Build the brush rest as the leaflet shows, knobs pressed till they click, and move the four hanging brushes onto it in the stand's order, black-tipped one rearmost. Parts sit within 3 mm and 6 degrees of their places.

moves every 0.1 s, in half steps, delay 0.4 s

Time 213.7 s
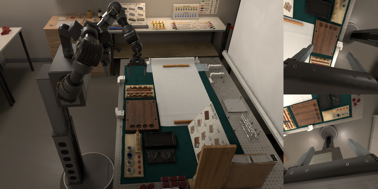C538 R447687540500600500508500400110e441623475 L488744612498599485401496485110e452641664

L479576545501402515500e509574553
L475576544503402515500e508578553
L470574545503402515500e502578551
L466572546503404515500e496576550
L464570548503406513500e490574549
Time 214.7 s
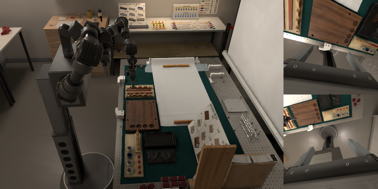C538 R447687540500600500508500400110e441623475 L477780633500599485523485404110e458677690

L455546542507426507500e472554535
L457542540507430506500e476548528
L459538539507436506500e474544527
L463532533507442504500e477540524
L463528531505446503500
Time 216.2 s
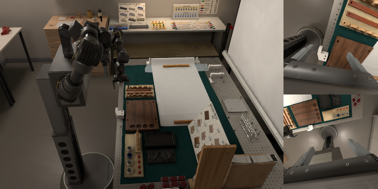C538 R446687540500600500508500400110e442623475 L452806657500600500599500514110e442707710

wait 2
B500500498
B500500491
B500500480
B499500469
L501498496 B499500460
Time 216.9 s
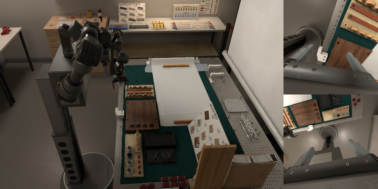C538 R447687540500600500508500400110e441623475 L451807658500600500598500518110e442708710

L501498496 B499500451
B499500443
R498500498 L500500498 B499500436
B499500430
L500500498 B499500425
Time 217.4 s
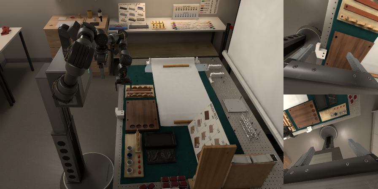C538 R443687533500600500498500400110e433623470 L460807649500600500600500508110e453708704

B499500421
B499500418
B498500418
B498500418
B499500420
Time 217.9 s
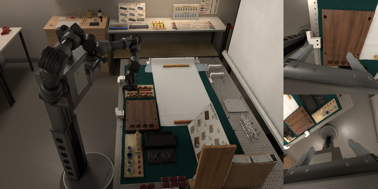C538 R431687517500600500473500404110e407623458 L477807625500600500599500483110e483708680

B499500423
B499500427
B499500434
B499500440
B499500449
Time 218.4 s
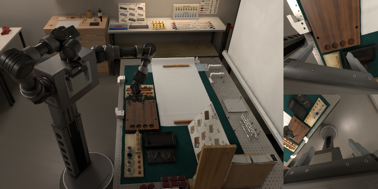C538 R412687501500600500446500416110e372623453 L488807591500600500589500454110e510708643

B499500456
L501500504 B499500466
B499500476
B500500488
R504500503 L500500502
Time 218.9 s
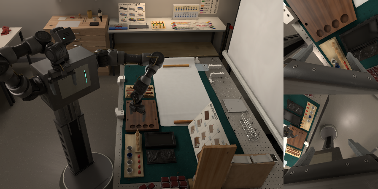C538 R396687494500600500428500430110e344623456 L489807565500600500577500436110e523708608

hold
hold
hold
hold
hold
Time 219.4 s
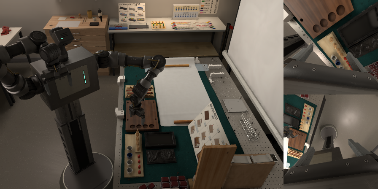C538 R391687493500600500424500435110e336623459 L489807558500600500572500431110e526708597

L500500500500500500460
L500500500500500500460
L500500500500500500460
L500500500500500500460
L500500500500500500460
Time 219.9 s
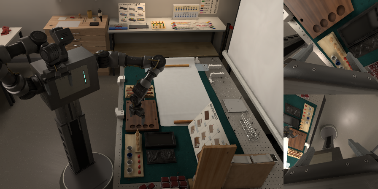C538 R391687493500600500424500435110e336623459 L489807558500600500573500431110e526708597

L500500500500500500460
hold
hold
hold
hold
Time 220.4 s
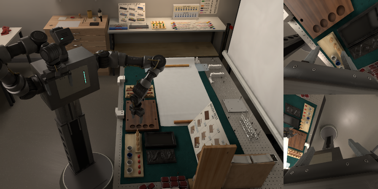C538 R392687493500600500424500435110e336623459 L489807558500600500573500431062e526708597

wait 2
L500524500
L500552500500498500500
L500584498
L502600498500498500500
L502604498
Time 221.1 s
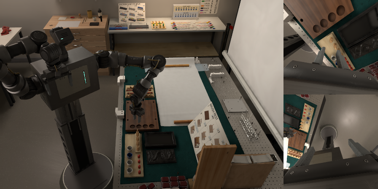C538 R392687493500600500424500435110e336623459 L489807558500600500573500431036e526708597

L500594500498498500500e486558491
L500584500
L500576500
L500564500
L500552500
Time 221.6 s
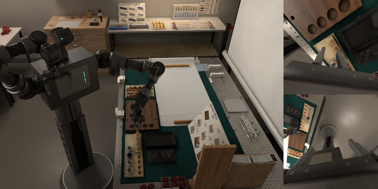C538 R392687493500600500424500435110e336623459 L489826558500600501573501432036e524722595

L500530500
L500512500
hold
hold
L498500500500500500464
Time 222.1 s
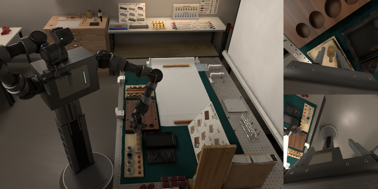C538 R392687493500600500424500435110e336623459 L489844558500600500574500433036e520733593

hold
L500500500
hold
hold
hold
hold
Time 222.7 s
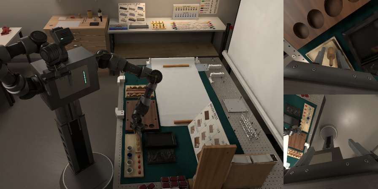C538 R392687493500600500424500435110e336623459 L489845558500600500574500433036e520734593

hold
L500472500
L500442500e513462505
L499412504e518442510
L502400511e519434518
L510410531
L520430553
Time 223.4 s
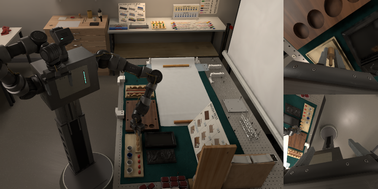C538 R392687493500600500424500435110e336623459 L489844558500600500574500433021e520733594

L528460583
L536480603
L539494616
L539498616
L539500616
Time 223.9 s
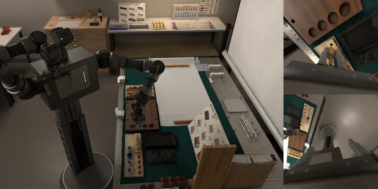C538 R391687493500600500424500435110e336623459 L491823563500600500574500433021e524719602

L537500616
L539500616
L538500614500500498500
L540500614
L540500614
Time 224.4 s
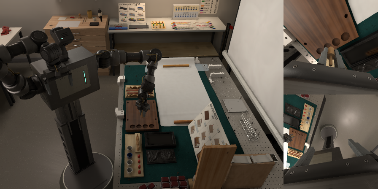C538 R392687493500600500424500435110e336623459 L500821589499600500574500432021e518712634

L539498616
L538498614
L538500614
L538502612
L538506612e474488527
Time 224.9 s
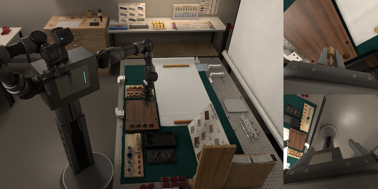C538 R392687493500600500424500435110e336623458 L510821617500600500574500432021e504705659

L537516606e487498514
L531540586e515510487
L524560564e541522461
L513566535e549530451
L505556513
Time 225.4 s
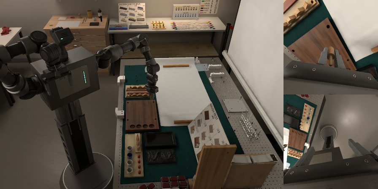C538 R392687493500600500424500435110e336623459 L519821645500600500574500432021e494700669

L500534502
hold
hold
hold
hold
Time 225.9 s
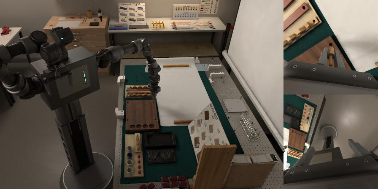C538 R392687493500600500424500435110e336623458 L524834659500600500574500432021e502705662

hold
hold
L500500500
hold
hold
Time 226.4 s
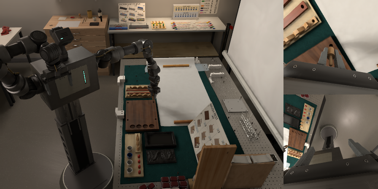C538 R391687493500600500424500435110e336623458 L524835659500600500574500433021e503706660

L500516500
L502532500
L502536498
L502528498e508524483
L500522500e502520492
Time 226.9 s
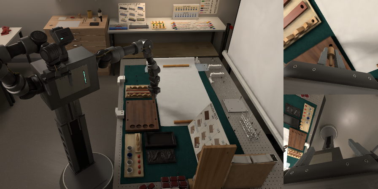C538 R392687493500600500424500435110e336623458 L524835659500600500574500433021e503706660

L500518500
L500512500
hold
hold
hold
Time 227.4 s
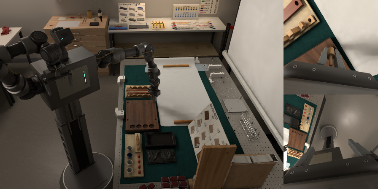C538 R392687493500600500424500435110e336623459 L524842659500600500574500433021e506712656

hold
hold
L500500500500500500515
hold
hold
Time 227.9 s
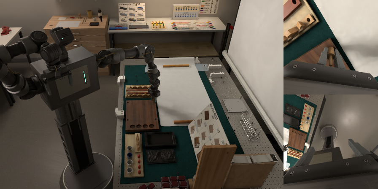C538 R392687493500600500424500435110e336623459 L524844659500600500574500432021e506713655

hold
hold
hold
hold
hold
L500472500
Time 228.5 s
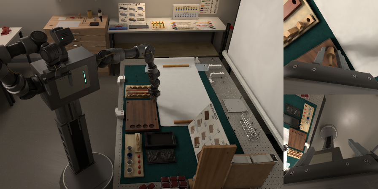C538 R392687493500600500424500435110e336623459 L524844659500600500574500432036e506713655

L500444500
L498420498
L494416491
L488426469
L482448441
L475472413
L471490394
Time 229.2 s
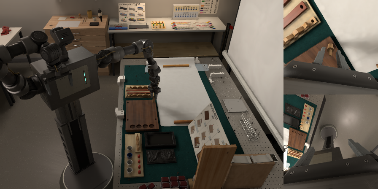C538 R392687493500600500424500435110e336623459 L524833659500600500574500433036e503706660

L466500387
L465502383
L465502384
L465502384
L464502386
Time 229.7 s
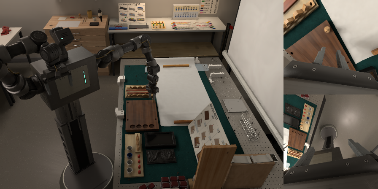C538 R392687493500600500424500435110e336623459 L519824641500600500574500433036e499699665

L464502386
L465502384
L465504383e546546418
L465504384
L467502385
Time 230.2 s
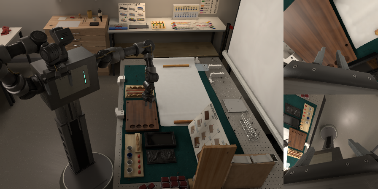C538 R392687493500600500424500435110e336623459 L510824613500600500574500433036e506707656

L465502384
L464502386
L465502384
L466502387e517532377
L464502386e512526374
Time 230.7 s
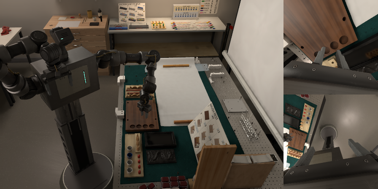C538 R392687493500600500424500435110e336623459 L502825585500600500574500433036e517718636

L467502393
L472502410
L481500435
L488500467
hold
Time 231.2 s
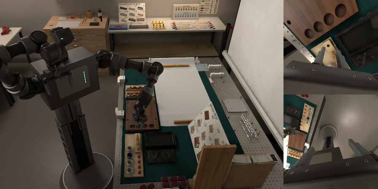C538 R392687493500600500424500435110e336623459 L493826558500600500574500433036e522728607

hold
L500500500
hold
hold
hold
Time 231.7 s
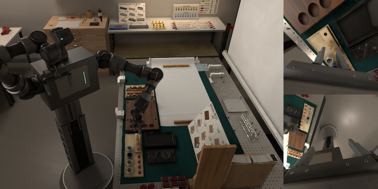C538 R392687493500600500424500435110e336623459 L490826546500600500574500433036e521731592

hold
hold
L500524500
L500550500
L498570500
L500574500
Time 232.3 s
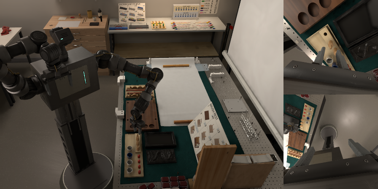C538 R392687493500600500424500435110e336623459 L490826546500600500574500432036e521731592

L500570500
L500558500
L500534500
hold
hold
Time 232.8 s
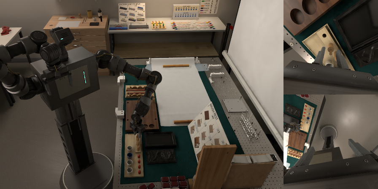C538 R392687493500600500424500435110e336623459 L490837546500600501574500433036e518738591

hold
hold
L500500500500498500464
hold
L500500500500500500500
hold
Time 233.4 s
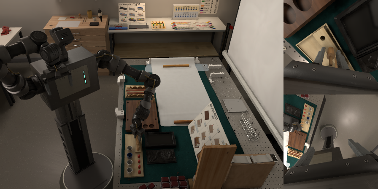C538 R392687493500600500424500435110e336623459 L490845546500600500574500432036e516742591

hold
hold
L500470500e510478500
L500438502e518462504
L499408504e525446509
L495400513e524444513
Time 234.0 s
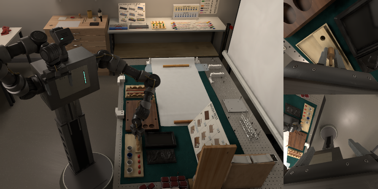C538 R392687493500600500424500435110e336623459 L490845546500600500574500433021e516742591

L490408537e522446531
L487432565
L480462596
L476484616
L473496623
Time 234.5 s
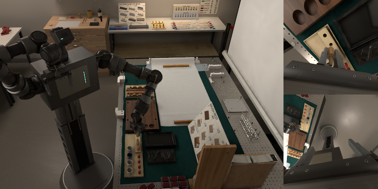C538 R392687493500600500424500435110e336623459 L490830547500600500574499433021e520733593

L472500627
L470500625
L470500625
L471498623
L470500625
